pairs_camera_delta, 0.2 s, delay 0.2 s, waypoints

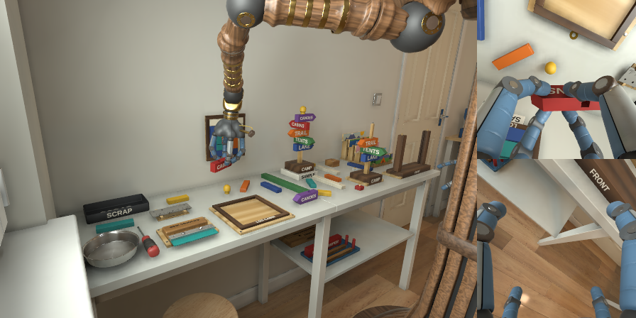R 1095 124 1423, -33 60 73, 87 -12 48, 195, tips 0 -110 179, 109 0 179, 0 109 179, -109 0 179. L -53 1 1216, -12 93 35, 17 37 -92, 36, tips 0 28 178, 28 1 177, -2 -27 178, -28 -2 178. Base. Camera 1309, 1 -96 -26

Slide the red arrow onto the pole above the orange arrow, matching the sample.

R: position x=+1 y=+0 z=+1 rotation rx=+0.0 ry=+0.0 rz=+0.1 | L: position x=+99 y=-34 z=+9 rotation rx=+0.0 ry=-5.0 rz=-2.5 grip=-15 thumb thumb_x=+0 thumb_y=-6 thumb_z=-3 index index_x=-6 index_y=-6 index_z=-3 middle middle_x=+5 middle_y=+7 middle_z=-3 ring ring_x=+8 ring_y=+8 ring_z=-3 | base forward=+0 left=+0 turn_left=+0.0
